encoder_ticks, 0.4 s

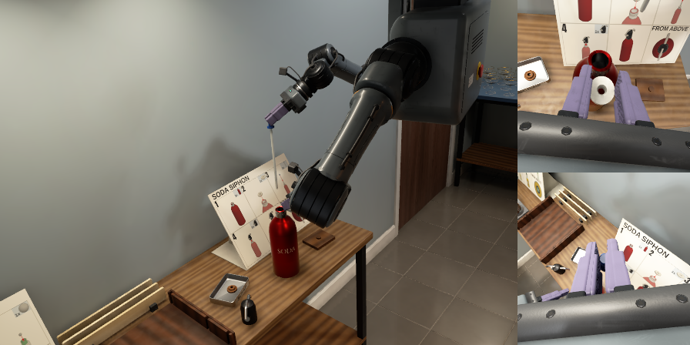R joints 53 19 -55 118 -66 -54 -77, 481 92 1305, 59 56 -58, 69 -73 0, 11. L joints 10 64 -75 129 30 -38 -138, 372 186 1069, 73 -28 -62, -36 -93 0, 30. Torso joints 665. Base. Camera -288 1211 1768, 54 -72 -43, -82 -56 -11
2650,2260,1421,3395,1293,1434,1170,11,2160,2780,1200,3511,2384,1611,482,30,665,0,0,2048

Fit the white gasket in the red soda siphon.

2650,2259,1421,3395,1292,1434,1171,0,2164,2793,1205,3517,2374,1611,496,29,665,0,0,2048
